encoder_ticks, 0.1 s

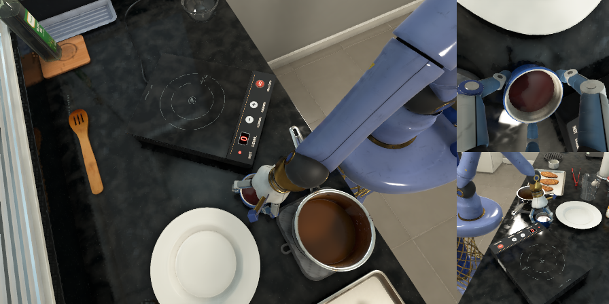R joints 6 19 17 122 -35 30 128, 498 16 936, 27 -16 -95, -2 -99 15, 81, tips 0 -48 146, 42 23 146, -44 24 146. Torso joints 535. Camera 589 126 1596, -10 -35 -93, -91 42 -6
2120,2268,2238,3436,1648,2388,3507,81,0,-48,146,42,23,146,-44,24,146,535

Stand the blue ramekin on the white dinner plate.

2121,2262,2241,3436,1653,2392,3502,66,0,-24,142,11,7,137,-12,6,137,535
